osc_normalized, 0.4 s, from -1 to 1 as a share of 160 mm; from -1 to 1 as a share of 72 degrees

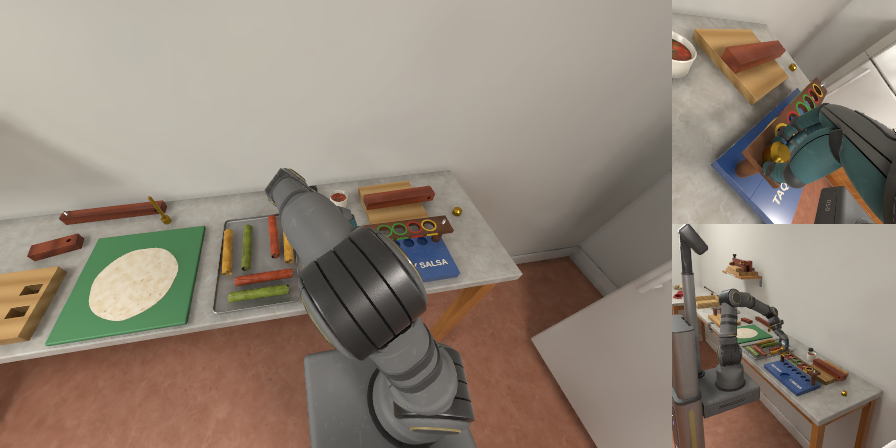R 416 68 106, 0 -1 -100, 10 -99 1, 19, tips 14 23 104, 19 54 105, 3 54 105. Base. Head -10 50. Camera 16 146 630, 63 -11 -77, -17 -99 0

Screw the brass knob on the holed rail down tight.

[0.002, -0.004, 0.000, -0.001, -0.001, -0.261, 0.90, 0.000, 0.000, 0.000, 0.000, 0.000, 0.000, 0.000, 0.000, 0.000, 0.000, 0.000, 0.000, 0.000, 0.000]
